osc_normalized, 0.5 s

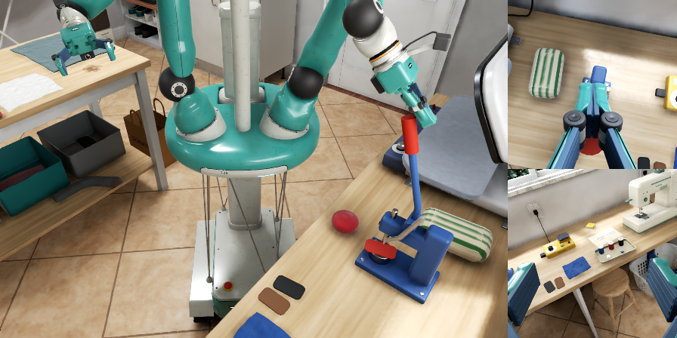R 312 -341 498, 91 39 -17, 36 -92 -15, 96. L 498 361 455, 37 58 -72, 84 -53 0, 0. Camera 1116 -3 858, -76 3 -64, 4 100 0

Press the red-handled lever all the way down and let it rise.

[0.000, 0.000, 0.000, 0.000, 0.000, 0.000, -1.00, -0.035, -0.045, -0.030, -0.013, 0.015, 0.001, 1.00]
